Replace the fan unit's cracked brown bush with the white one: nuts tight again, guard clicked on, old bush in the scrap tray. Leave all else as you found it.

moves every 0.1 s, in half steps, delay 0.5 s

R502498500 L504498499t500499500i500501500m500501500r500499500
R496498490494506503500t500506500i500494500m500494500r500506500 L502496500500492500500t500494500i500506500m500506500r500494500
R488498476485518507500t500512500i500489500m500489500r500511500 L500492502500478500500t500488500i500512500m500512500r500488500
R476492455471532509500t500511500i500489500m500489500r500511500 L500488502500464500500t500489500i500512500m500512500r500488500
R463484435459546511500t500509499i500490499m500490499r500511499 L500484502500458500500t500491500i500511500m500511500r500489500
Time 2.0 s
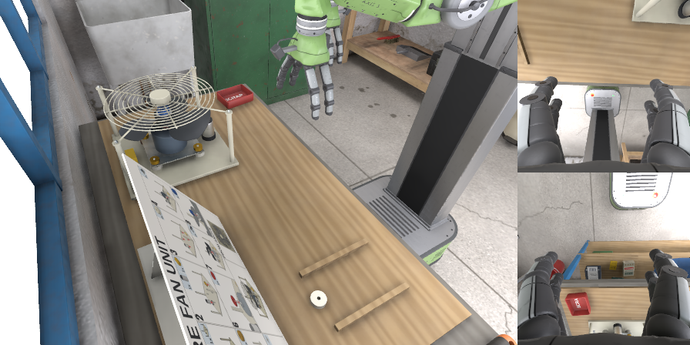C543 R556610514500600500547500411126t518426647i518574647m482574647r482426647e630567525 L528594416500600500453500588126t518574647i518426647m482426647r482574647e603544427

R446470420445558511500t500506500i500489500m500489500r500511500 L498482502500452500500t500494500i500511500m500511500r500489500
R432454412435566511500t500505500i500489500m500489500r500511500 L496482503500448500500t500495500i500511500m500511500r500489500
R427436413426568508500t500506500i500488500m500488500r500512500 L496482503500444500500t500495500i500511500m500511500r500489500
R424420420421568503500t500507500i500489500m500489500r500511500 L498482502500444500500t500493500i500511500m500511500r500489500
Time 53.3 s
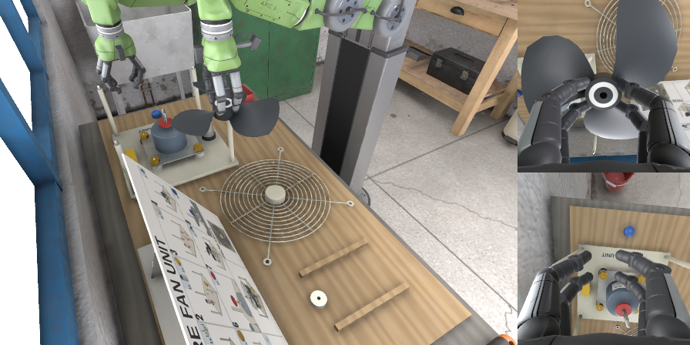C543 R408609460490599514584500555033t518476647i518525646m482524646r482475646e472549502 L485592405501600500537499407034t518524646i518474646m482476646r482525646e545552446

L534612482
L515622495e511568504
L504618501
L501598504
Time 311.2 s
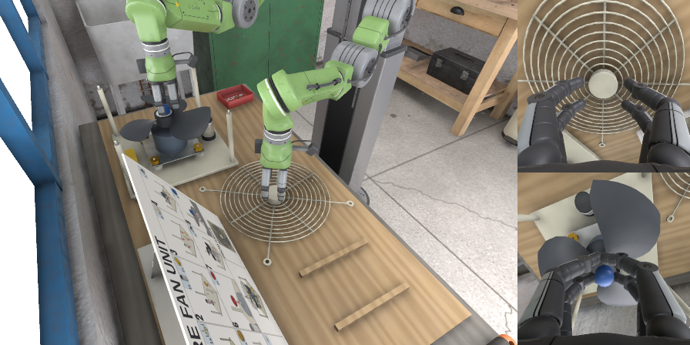C543 R443614437501600500517500401000t518492641i518502639m482520646r482481645e488569497 L512639388500600501486501401056t519536646i518464647m482464646r482536646e563587445

Rt500529484i500463475m500454470r500543473
Rt500519489i500474483m500455471
Rt500510495i500486492m500462479r500536481
Rt500504498i500494498m500470486r500528487
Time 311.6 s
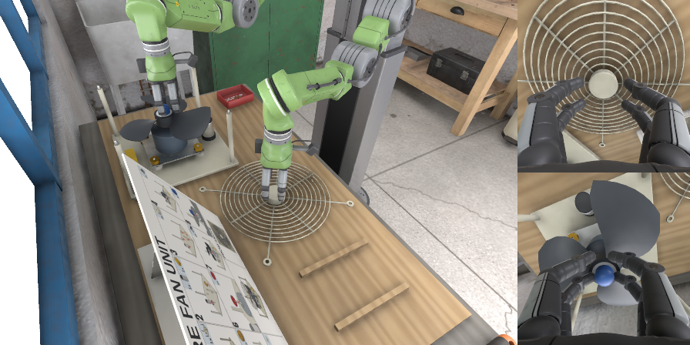C543 R443613437501600500517500401020t518480645i518516644m482522646r482479646e488569497 L512639388500600501486501401056t519536646i518464647m482464646r482536646e563587445

Rt500497501i500503502m500478492r500519493
Rt500491503i500511505m500488496r500509497
Rt500486505i500520507m500497499r500499500
Rt500494502i500509503m500489496r500508497
Rt500513495i500484492m500470486r500527488
Rt500528485i500463476m500455472r500542474
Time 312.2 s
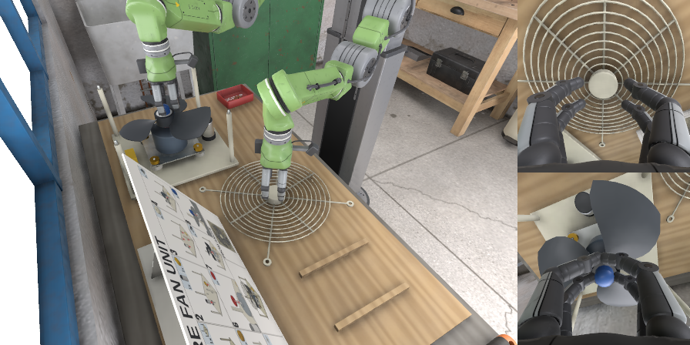C543 R443614437501600500517500401000t518492640i518502638m482520646r482481645e488569497 L512639388500600501486501401056t519536646i518464647m482464646r482536646e563587445

Rt500525486i500467478m500454471r500543473
Rt500513492i500482488m500458474r500539476
Rt500507497i500490496m500466482r500532484
Rt500500499i500499501m500474489r500523490
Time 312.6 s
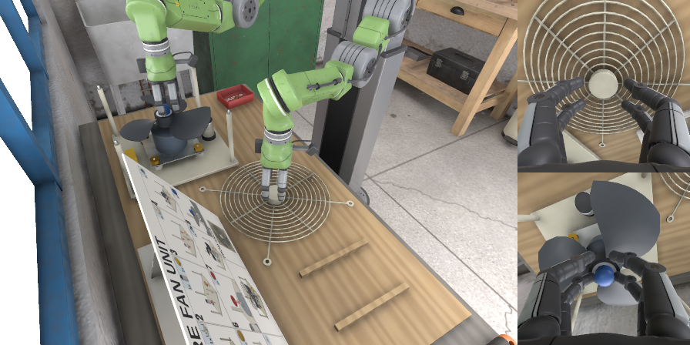C543 R443613437501600500517500401021t518480645i518517644m482521646r482479646e488569497 L512639388500600501486501401056t519536646i518464647m482464646r482536646e563587445

Rt500494503i500507504m500483494r500514495
Rt500487504i500516506m500493498r500504499
Rt500486505i500519507m500498499r500499500
Rt500503499i500497499m500479492r500518493
Rt500522490i500473484m500462479r500536481
Rt500530484i500461474m500454470r500544472
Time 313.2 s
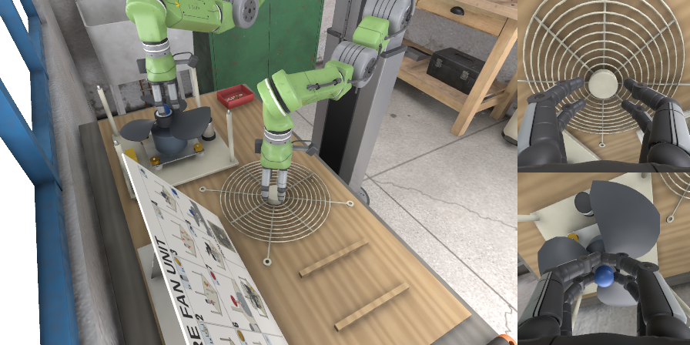C543 R443614437501600500517500401000t518492640i518502638m482520646r482481645e488569497 L512639388500600501486501401056t519536646i518464647m482464646r482536646e563587445

Rt500520489i500473482
Rt500510495i500486492m500462478r500536480
Rt500504498i500495498m500470485r500528487
Rt500497501i500503502m500479491r500519492
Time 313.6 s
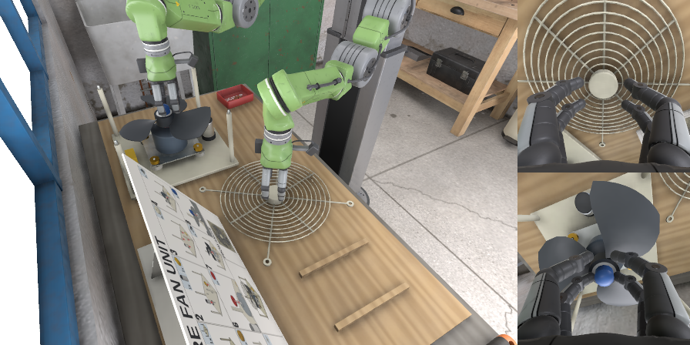C543 R443613437501600500517500401021t518480645i518517644m482521646r482479646e488569497 L512639388500600501486501401056t519536646i518464647m482464646r482536646e563587445

Rt500491503i500512505m500488496r500509497
Rt500485505i500520507m500498499r500499500
Rt500494502i500509504m500489496r500508497
Rt500512494i500484492m500470486r500527487
Rt500528485i500463476m500456472r500543474
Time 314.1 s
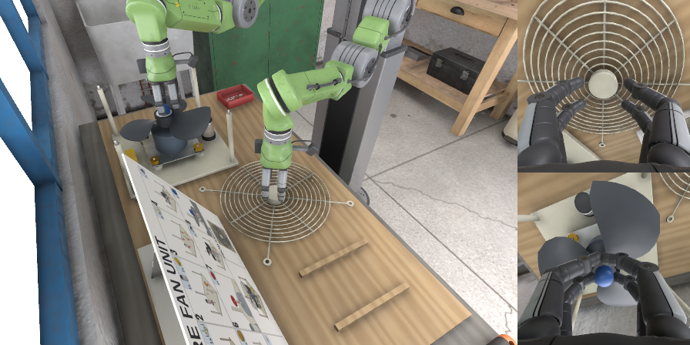C543 R443614437501600500517500401000t518491640i518503638m482520646r482481645e488569497 L512639388500600501486501401056t519536646i518464647m482464646r482536646e563587445

Rt500525487i500466478m500455471r500543473
Rt500513494i500482489m500458475r500540477
Rt500506497i500491496m500466482r500532484
Rt500499500i500499500m500474489r500523490
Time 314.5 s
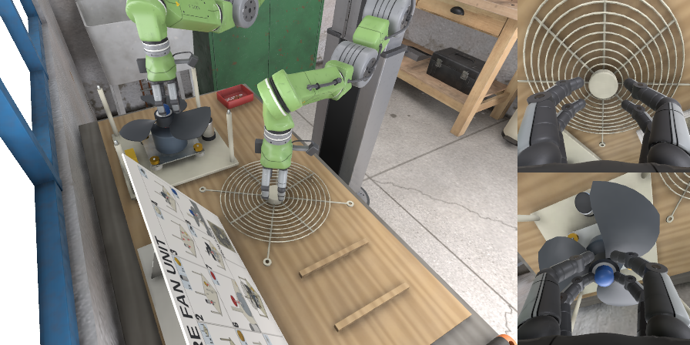C543 R443613437501600500517500401020t518481644i518516644m482521646r482479646e488569497 L512639388500600501486501401056t519536646i518464647m482464646r482536646e563587445

Rt500493503i500507504m500483494r500514495
Rt500487505i500516507m500493498r500504499
Rt500487505i500519507m500498499r500499500
Rt500503499i500497498m500480492r500518493
Rt500522489i500472483m500462479r500536481
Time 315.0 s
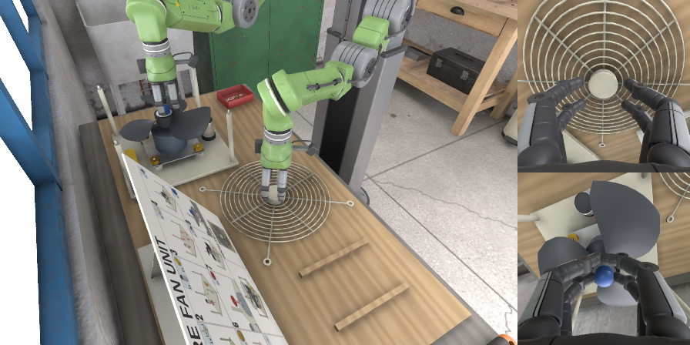C543 R443614437501600500517500401000t518492640i518503638m482520646r482481645e488569497 L512639388500600501486501401056t519536646i518464647m482464646r482536646e563587445

Rt500530483i500462474m500454470r500544472
R501494504500508502500t500520489i500474483m500455471
R502494498500550502500t500510495i500487493m500462478r500536480
R500494490500594502500t500503499i500495499m500470486r500528487
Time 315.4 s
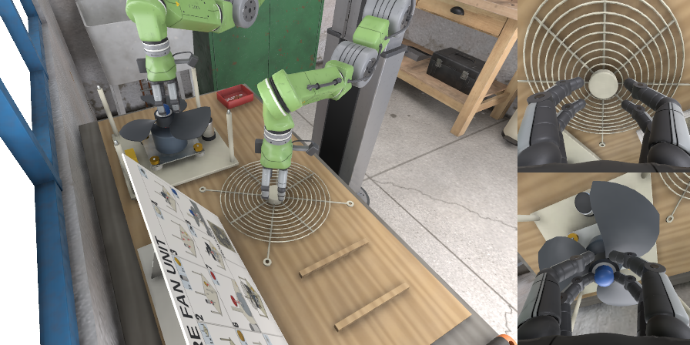C543 R443613437501600500517500401023t518479645i518517645m482521646r482479646e488569497 L512639388500600501486501401056t519536646i518464647m482464646r482536646e563587445

R496494487500618500500t500497501i500503502m500479491r500519492
R492494487498624500500t500491504i500512506m500488496r500509497
R488494492498626502500t500485505i500520508m500498500r500500499
R489496494500618502500t500494503i500509504m500489497r500509497
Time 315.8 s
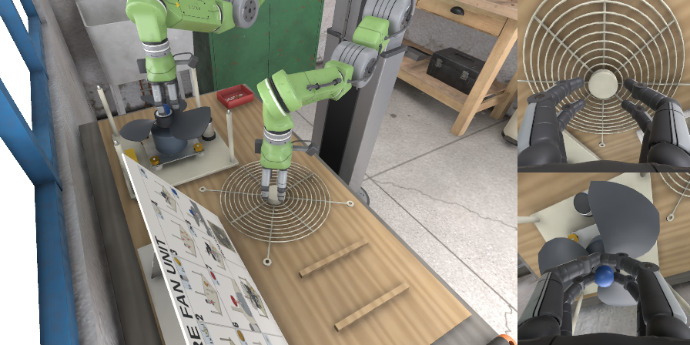C543 R443614436501600500511500401000t518492639i518502637m482520646r482481645e488569497 L512639388500600501486501401056t519536646i518464647m482464646r482536646e563587445

R495496497500574500500t500513494i500484491m500471486r500529487
R500496500500530500500t500523489i500470483m500463480r500536482
R503496504t500511495i500484492m500473487r500526488
Rt500488504i500513505m500494497r500506497
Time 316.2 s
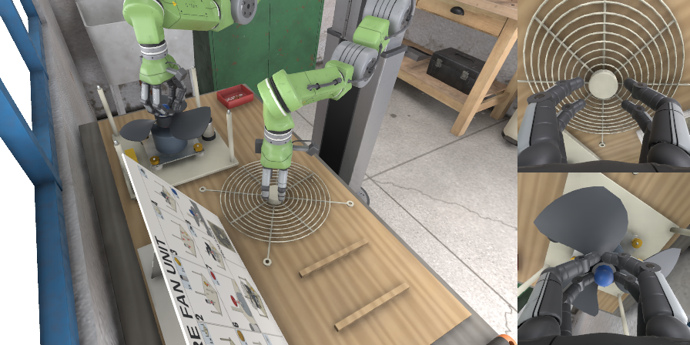C543 R441613433500600500434500424006t518486642i518508641m482520646r482478646e487566494 L512639388500600501486501401056t519536646i518464647m482464646r482536646e563587445

Rt500477506i500529509m500510501r500491501
Rt500477506i500529508m500512501r500489501
Rt500486503m500512501r500488501
Ri500508501m500506500r500494501
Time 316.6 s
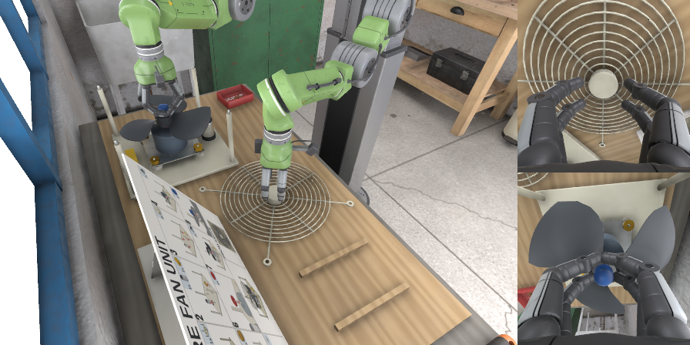C543 R440614432500600500408500460000t518492640i518502638m482519646r482480645e486563493 L512639388500600501486501401056t519536646i518464647m482464646r482536646e563587445

Rt500499500m500501500r500498500
Rt500501500r500501500
Ri500499500
hold
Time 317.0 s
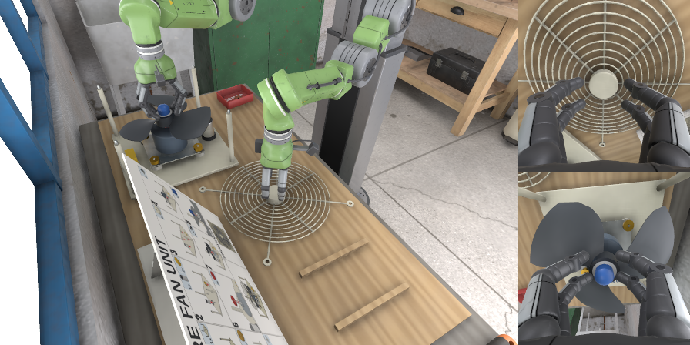C543 R440613432500600500408500460042t518470646i518528646m482528647r482472646e486563493 L512639388500600501486501401056t519536646i518464647m482464646r482536646e563587445

Rt500501500
hold
hold
hold
R501498504
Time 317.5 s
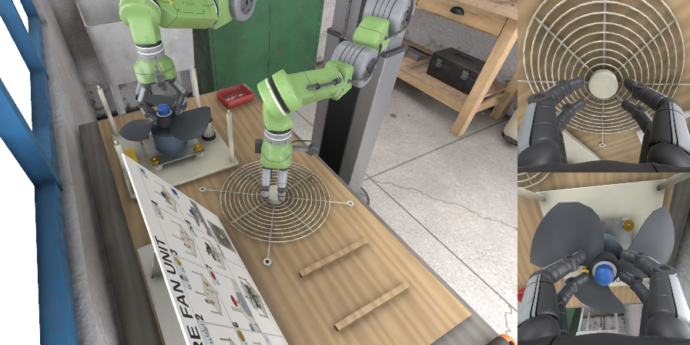C543 R440613432500600500408500460047t518468647i518531647m482531647r482469647e486563493 L512639388500600501486501401056t519536646i518464647m482464646r482536646e563587445

R499500504
hold
R501498504
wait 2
R505498505500474500500t500501500i500498500m500498500r500501500
R510498509500448500500t500508499i500488498m500488498r500512498
R510498511498436500500t500502500i500498500m500498500r500502500
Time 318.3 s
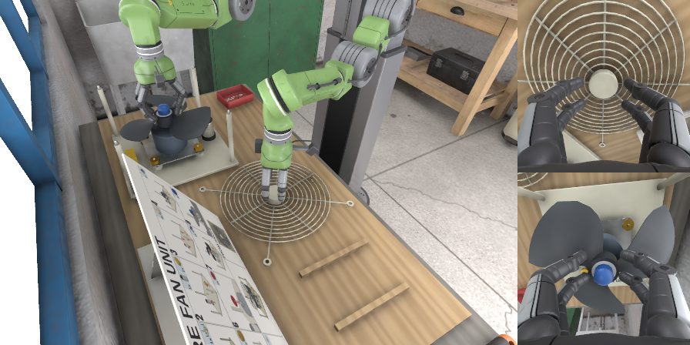C543 R440613432500600500408500460046t518469647i518531647m482531647r482469647e486563493 L512639388500600501486501401056t519536646i518464647m482464646r482536646e563587445

R508498511498440500500t500506500i500495500m500495500r500505500
R505498507500462500500t500509501i500493501m500493501r500507501
Rt500506499i500491498m500491498r500509498
R503498504500498500500t500519492i500471488m500471488r500529488
R501498504t500528485i500459476m500457475r500543475
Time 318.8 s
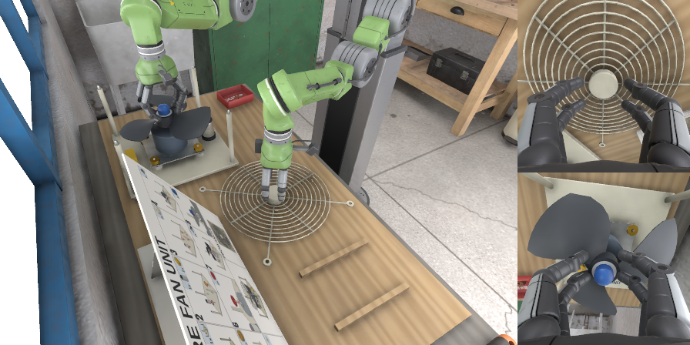C543 R440613432500600500417500445041t518471646i518528646m482528646r482471646e486564494 L512639388500600501486501401056t519536646i518464647m482464646r482536646e563587445

R501496504500500500500t500528484i500462475m500454471r500546471
R502496502500504500500t500516491i500479487m500458474r500542475
R500496500500526500500t500509495i500488494m500466482r500535482
R498494498500550500500t500502499i500497499m500474489r500526489
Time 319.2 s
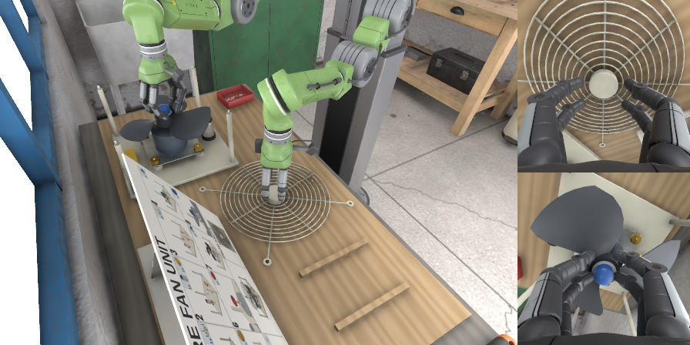C543 R441613433500600500436500423021t518481646i518518645m482521646r482478646e487565494 L512639388500600501486501401056t519536646i518464647m482464646r482536646e563587445

R495494497500564500500t500496501i500506503m500483494r500517494
R493496497500562502500t500492502i500510504m500488496r500512496
R496496501500540502500t500490503i500514505m500493498r500508498
Rt500487504i500518505m500501500r500499500
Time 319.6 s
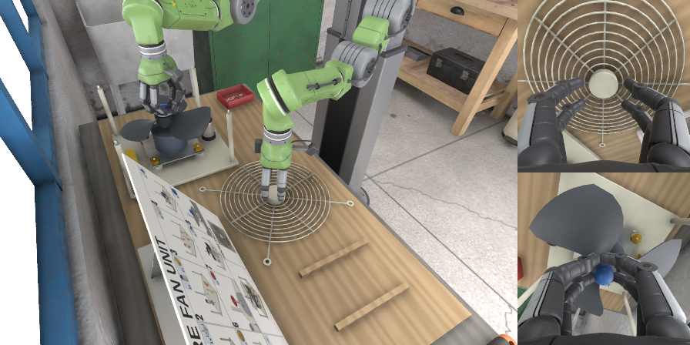C543 R441614433500600500434500425000t518492641i518501638m482519645r482480645e487566494 L512639388500600501486501401056t519536646i518464647m482464646r482536646e563587445

R502496502498504500500t500487503i500519504m500507500r500494500
Rm500508501r500493501
Rm500507500r500493500
R501498506m500503500r500497500
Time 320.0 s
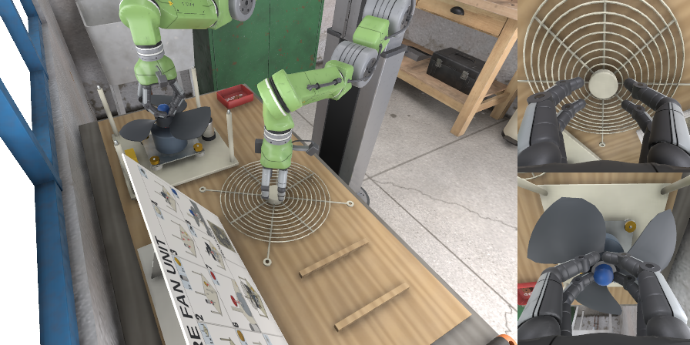C543 R440614432500600500410500457006t518486643i518508642m482520646r482479646e486563493 L512639388500600501486501401056t519536646i518464647m482464646r482536646e563587445

Ri500501500
hold
Rt500501500i500499500
hold
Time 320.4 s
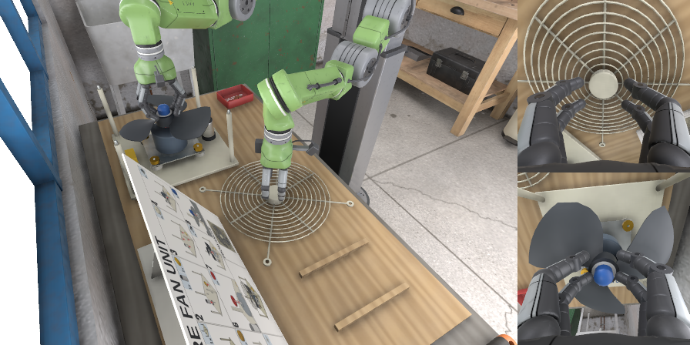C543 R440613432500600500408500460039t518472646i518527646m482526647r482473647e486563493 L512639388500600501486501401056t519536646i518464647m482464646r482536646e563587445

R503494504 L500500502
R501476506 L502514502
R500460512500498500500 L503528504500498500500
R500464535500494500500 L503530504
R499478557500490500500 L503522504t500498500i500503500m500503500r500497500
R498490563502490500500 L503512504t500492500i500508500m500508500r500492500
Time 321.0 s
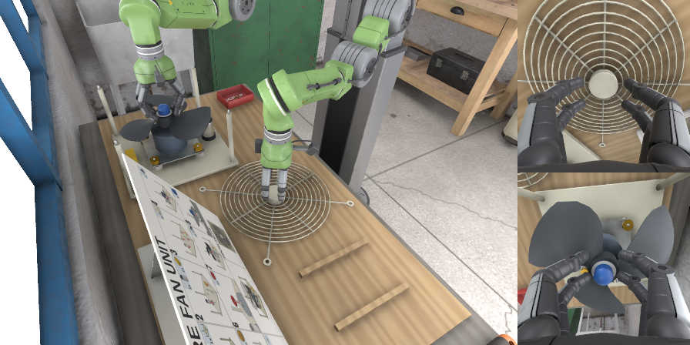C543 R440613432500600500408500460041t518472646i518528646m482528646r482471646e486563493 L512639388500600501486501401056t519536646i518464647m482464646r482536646e563587445

R496492560502492500500 Lt500488500i500512500m500512500r500488500
R497494553502492500500 L500500502t500498500i500502500m500501500r500498500
R498496551500490500500 Lt500489497i500517495m500517495r500483495
R498496551500490498500 Lt500475490i500536484m500536484r500464484
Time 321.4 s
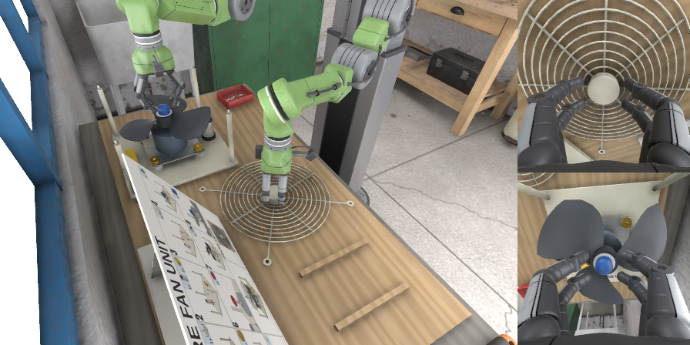C543 R439608433500600499409500459040t518472646i518528646m482528646r482471646e486564495 L512643388500600501487501401056t519536646i518464647m482464646r482536646e563589446

R499492567502490498500 Lt500462481i500551469m500551470r500450470
R496490588502486500500 L500498502t500463480i500550468m500549469r500451469
R495488604500482500500 Lt499467484i500546473m500545474r500455474
R493486617500480500500 Lt499470486i500543476m500542477r500458477
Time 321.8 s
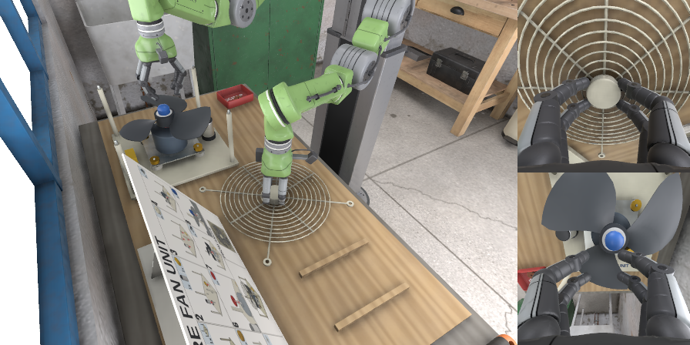C543 R439606445499600499411499454040t518472646i518528646m482528646r482471646e486571501 L512646388500600501487501401039t519527646i518472647m482472646r482528647e563590446

R493484627502478500500 Lt499472488i500540479m500539480r500461480
R492486633502478500500e534460580 Lt499474488i500538480m500537481r500463481e498502498
R493486627502478500500 Lt499475489i500537482m500535483r500464483
R494488607502480500500 L502496502t499476490i500536483m500534484r500465483
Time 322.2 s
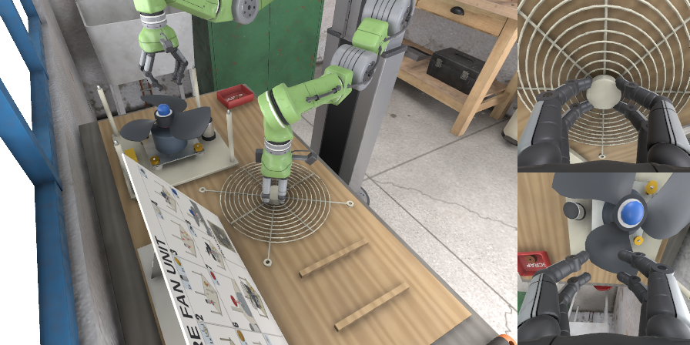C543 R438605460500600499416500445040t518472646i518528646m482528646r482471646e489571511 L512646388500600501487501401029t520522645i518477645m482478645r482522645e563590446

R495492582502486500500 L502494502i500535484r500466484
R497494543 L500488500m500533484
R498498514502498500500 L500482500
L500476500t499477491i500534484m500533485r500467485
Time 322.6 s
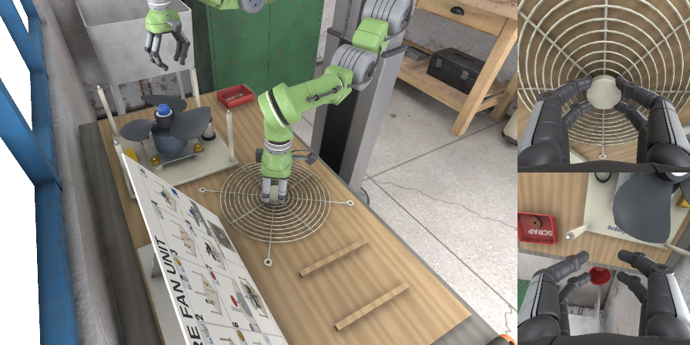C543 R436602485500600499426499433040t518472646i518528646m482528646r482471646e495567528 L512646388500600501487501401030t520523645i518477645m482478645r482523645e563590446

L500468500
L502464502m501532486
L502466502i501534485
L502480502
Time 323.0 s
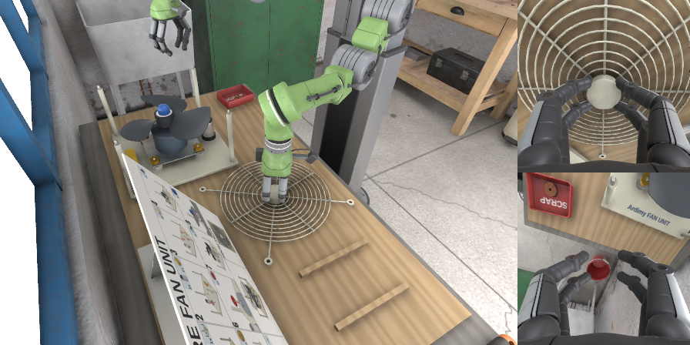C543 R436600502500600499433499426040t518472646i518528646m482528646r482471646e500564537 L512645389500600501487501401030t520523645i518477645m482478645r482523645e563590446

hold
Lt499478491i501533485m501532486r501468486
hold
Lt499479491i501533485m501531486r501469486
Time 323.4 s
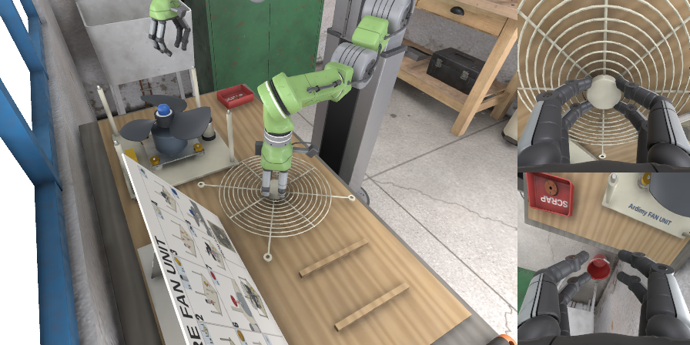C543 R435601502500600500433500426040t518472646i518528646m482528646r482471646e499563537 L512640388500600501487501401030t520523645i518477645m482478645r482523645e563588445

hold
Lt499479492i501532486m501530487r501469487
hold
hold
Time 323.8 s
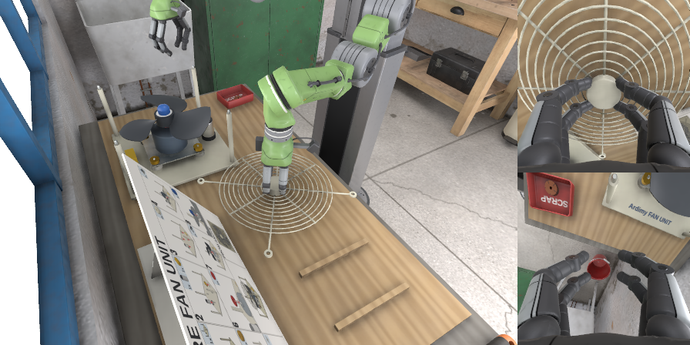C543 R435601502500600500433500426040t518472646i518528646m482528646r482471646e499563537 L512638388500600501487501401030t519523645i518477645m482478645r482523645e563587445

L500464502
L502430502i501531487m501530487r501470487
R502498502 L500398502t499480492i501531487m501529487r501470487
L501382504i501530487m501529488r501471487
L497374505i501530487m501529488r501471487
L489380510
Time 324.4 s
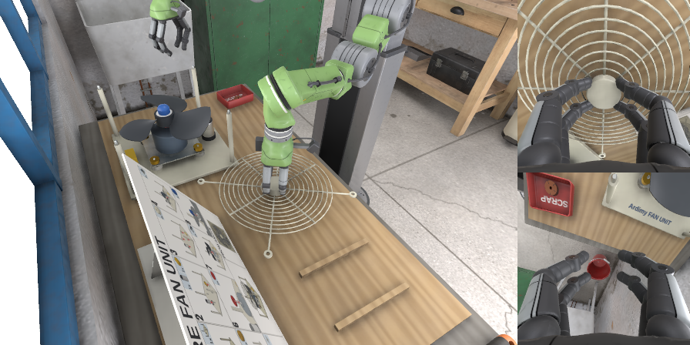C543 R435601502500600500433500426040t518472646i518528646m482528646r482471646e499563537 L512637388500600501487501401030t519523645i518477645m482478645r482523645e563587445

L467396524500502500500
L442414538500506500500
L420448552500506500500i501530487m501529487r501470487
L407476562500506500500i501530487m501529487r501470487
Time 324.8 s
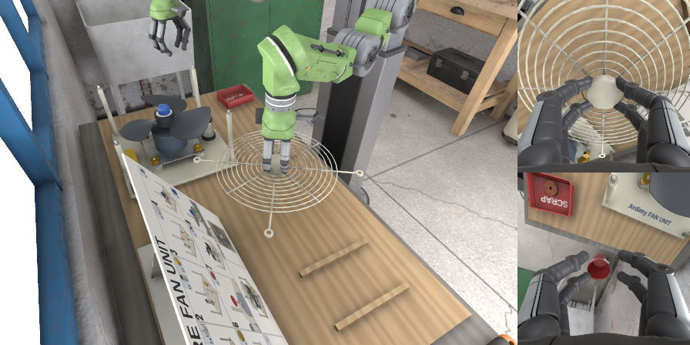C543 R435601502500600500433500426040t518472646i518528646m482528646r482471646e499563537 L512619388500600500487500401030t519523645i518477645m482478645r482523645e561579443

L400492568502508500500i501530487m501529487r501470487
L398494568502508500500i501530487m501529487r501470487
L398496570500508502500i501530487m501529487r501470487
L398496570500508502500i501530487m501529487r501470487
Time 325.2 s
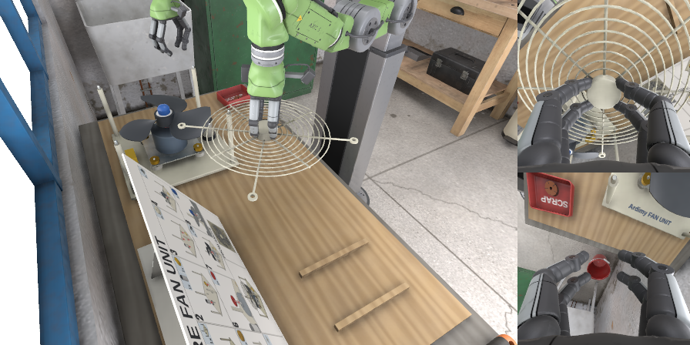C543 R435600502500600500433500426040t518472646i518528646m482528646r482471646e499563537 L503597394500600500484500401030t519523645i518477645m482477645r482523645e557563443

L398496568500508502500i501530487m501529487r501470487
L398496568500508502500i501530487m501529487r501470487
L396498568501508504500i501530487m501529487r501470487
L398496568501508504500i501530487m501529487r501470487
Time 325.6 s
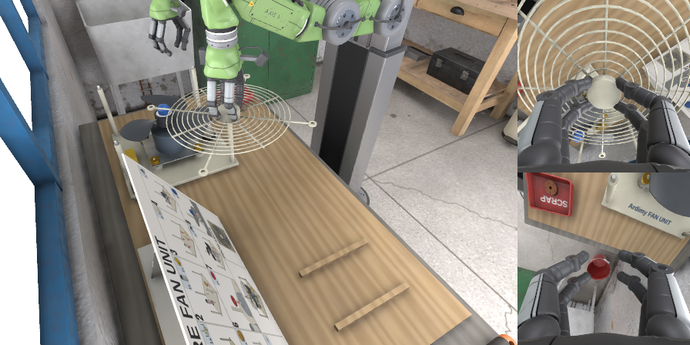C543 R435601502500600500433500426040t518472646i518528646m482528646r482471646e499563537 L482595407501600501479501402030t519523645i518477645m482477645r482523645e545560445

L407496562499508504500i501530487m501529487r501470487
L420496556498506502500i502530487m502529487r502470487
L446500540500504502500i502530487m502529487r502470487
L471504521501502504500i502530487m502529487r502470487
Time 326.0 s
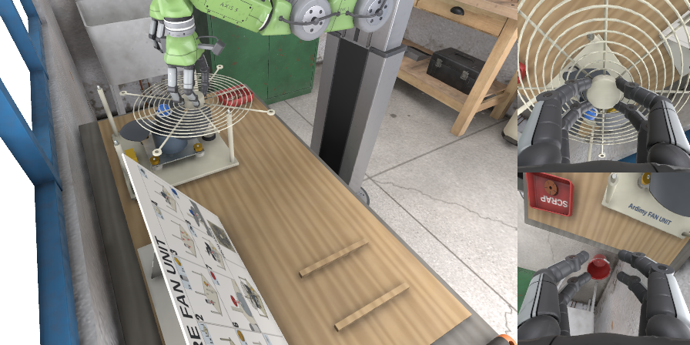C543 R435601502500600500433500426040t518472646i518528646m482528646r482471646e500563537 L462595420502600501474501403030t519523645i518477645m482477645r482523645e529558448

R506498499 L491506506i502530487m502529487r502470487
L502500500i502530487m502529487r502470487
Li502530487m502529487r502470487
Li502530487m502529488r502470487
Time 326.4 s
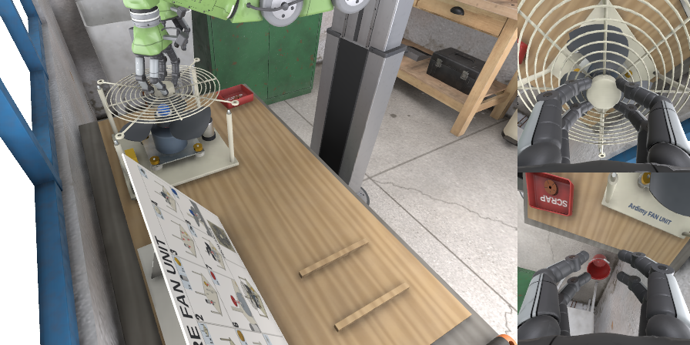C543 R435601502500600500433500426040t518472646i518528646m482528646r482471646e500563537 L440595434502600501469501405030t519523645i518477645m482477645r482523645e514552452

Li502530487m502529488r502470487
Li502530487m502529487r502470487
Li502530487m502529487r502470487
L508498499i502530487m502529487r502470487
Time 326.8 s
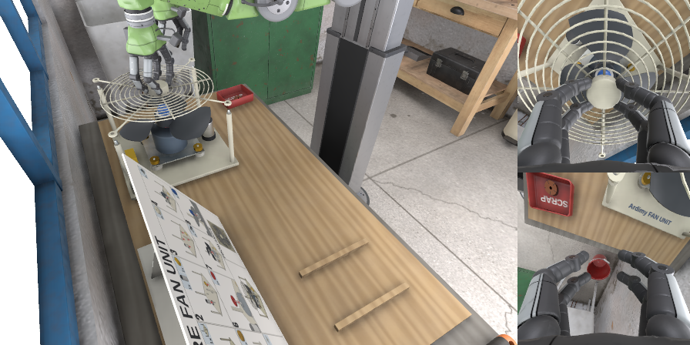C543 R435601502500600500433500426040t518472646i518528646m482528646r482471646e500563537 L438597436500600501468501405030t519523645i518477645m482477645r482523645e511549454

Li502530487m502529488r502470487
Li502530487m502529488r502470487
Li502530487m502529487r502470487
Li502530487m502529487r502470487
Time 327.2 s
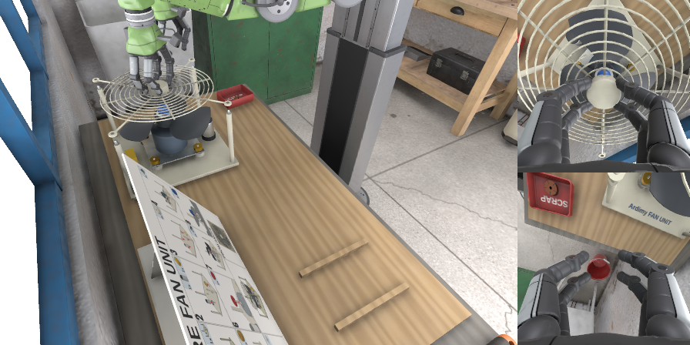C543 R435601502500600500433500426040t518472646i518528646m482528646r482471646e500563537 L438597436500600501468501405030t519523645i518477645m482477645r482523645e511550454

L504498499i502530487m502529487r502470487
L504502499i502530487m502529488r502470487
L504506499i502530487m502529488r502470487
L504506499i502530487m502529487r502470487
L504506499i502530487m502529487r502470487
L504504499i502530487m502529488r502470487
